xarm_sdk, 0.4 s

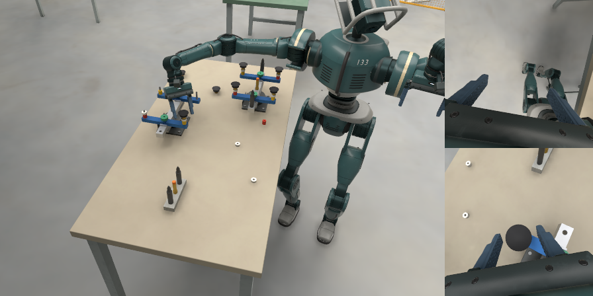R 509 -535 154, 30 39 -87, 80 -60 1, 64. L 289 300 344, 0 0 -100, 0 -100 0, 110. Base. Camera 1501 198 1065, -65 -36 -67, -49 87 1
right.set_servo_cartesian([509.0, -535.2, 154.1, 179.5, -29.4, 53.5])
right.set_gripper_position(491)
left.set_servo_cartesian([289.2, 299.7, 343.7, -180.0, 0.0, 0.0])
left.set_gripper_position(850)
base.move(0.0, 0.0, 0.0)

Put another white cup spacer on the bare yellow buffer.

right.set_servo_cartesian([514.3, -505.9, 191.7, 179.5, -28.4, 59.8])
left.set_servo_cartesian([289.1, 299.9, 343.6, -180.0, 0.0, 0.0])
